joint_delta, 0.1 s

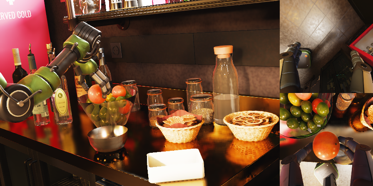R joints 30 31 89 40 -97 95, 658 -474 181, 31 -19 -93, -49 -87 2, 60, tips 0 -40 145, 12 37 147, -12 38 147. L joints 51 32 80 32 -82 129, 520 673 135, 7 7 -100, 100 -4 7, 126, tips 0 75 145, 12 -74 147, -12 -74 147. Torso joints 761. Camera -574 -816 440, 97 15 -21, 13 -99 -11

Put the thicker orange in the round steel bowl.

R567442556528466473485t500513498i500489499m500488499 L500500499500501500500
